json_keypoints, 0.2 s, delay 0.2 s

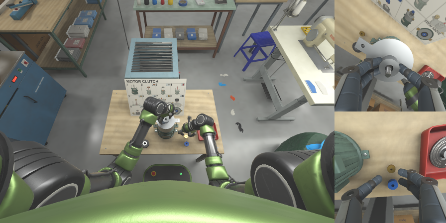R 380 -135 809, -1 0 -100, 1 -100 0, 34, tips 0 -26 145, 12 25 146, -12 25 146. L 430 6 956, 0 3 -100, 51 -86 -3, 30, tips 0 23 144, 12 -25 146, -12 -24 146. Base. Head 0 63. Camera 96 0 1714, 45 0 -89, 0 -100 0
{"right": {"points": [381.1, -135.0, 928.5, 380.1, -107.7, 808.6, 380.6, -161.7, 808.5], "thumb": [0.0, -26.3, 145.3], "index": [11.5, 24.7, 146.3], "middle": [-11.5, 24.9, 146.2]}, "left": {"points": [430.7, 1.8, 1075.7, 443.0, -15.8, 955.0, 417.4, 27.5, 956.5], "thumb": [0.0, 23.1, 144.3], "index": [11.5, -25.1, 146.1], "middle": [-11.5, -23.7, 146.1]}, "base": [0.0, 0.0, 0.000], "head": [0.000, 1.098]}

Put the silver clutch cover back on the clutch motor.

{"right": {"points": [381.2, -135.0, 928.5, 380.2, -107.5, 808.6, 380.7, -162.1, 808.5], "thumb": [0.0, -26.6, 145.3], "index": [11.5, 25.8, 146.5], "middle": [-11.5, 25.7, 146.5]}, "left": {"points": [430.6, 1.6, 1064.2, 439.4, -9.7, 943.7, 421.1, 21.1, 944.8], "thumb": [0.0, -5.7, 131.7], "index": [11.5, 2.7, 135.2], "middle": [-11.5, 2.0, 136.1]}, "base": [-0.1, -0.1, 0.000]}
